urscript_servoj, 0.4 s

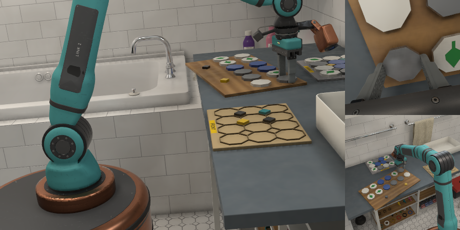R joints 18 14 102 0 64 -13, 733 -212 24, 0 0 -100, 8 100 0, 57. Camera 16 -1504 415, 24 92 -32, 95 -29 -9
servoj([0.3074, 0.2430, 1.7730, 0.0039, 1.1219, -0.2286])
rq_move(123)

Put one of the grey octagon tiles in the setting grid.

servoj([0.3266, 0.2261, 1.7560, 0.0045, 1.1562, -0.2479])
rq_move(146)
